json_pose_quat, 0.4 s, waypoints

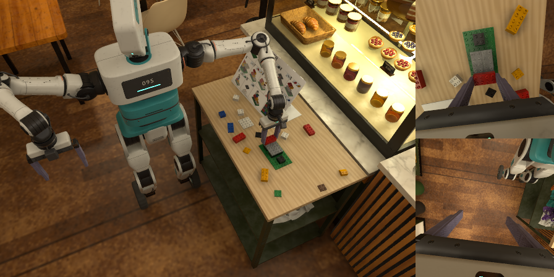R 365 -392 1150, 0 0 -100, 0 100 0, 128. L 368 496 846, 0 0 -100, 3 -100 0, 63. Base. Camera 1146 -160 2146, -56 23 -80, 41 91 -2
{"right": {"position": [0.365, -0.392, 1.150], "rotation": [0.000, 0.001, 1.000, 0.000], "gripper": 0.128}, "left": {"position": [0.368, 0.496, 0.846], "rotation": [0.000, 1.000, 0.015, 0.002], "gripper": 0.063}, "base": [0.000, 0.000, 0.000]}

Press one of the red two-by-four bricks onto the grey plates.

{"right": {"position": [0.366, -0.392, 1.150]}, "left": {"position": [0.368, 0.496, 0.834], "gripper": 0.053}}
